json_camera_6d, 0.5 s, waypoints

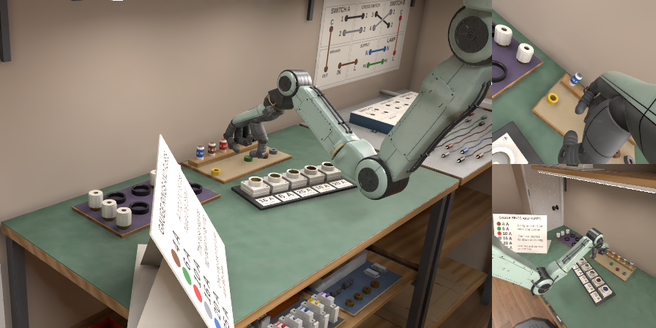R -2 -24 1764, -7 92 38, -81 -28 52, 20, tips 22 30 129, 23 84 130, 8 53 89, -13 48 80. Base. Camera 723, 8 -92 -38
{"arm": {"position": [-0.002, -0.024, 1.764], "rotation": [-0.587, 0.267, -0.764, -0.806, -0.275, 0.523], "gripper": 0.020, "thumb": [0.022, 0.030, 0.129], "index": [0.023, 0.084, 0.130], "middle": [0.008, 0.053, 0.089], "ring": [-0.013, 0.048, 0.080]}, "base": [0.000, 0.000, 0.000]}

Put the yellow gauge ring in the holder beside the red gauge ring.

{"arm": {"position": [-0.078, -0.016, 1.767], "rotation": [-0.481, 0.304, -0.822, -0.873, -0.245, 0.420], "gripper": 0.020, "thumb": [0.022, 0.029, 0.129], "index": [0.022, 0.084, 0.131], "middle": [0.008, 0.052, 0.089], "ring": [-0.013, 0.048, 0.080]}, "base": [0.000, 0.000, 0.000]}
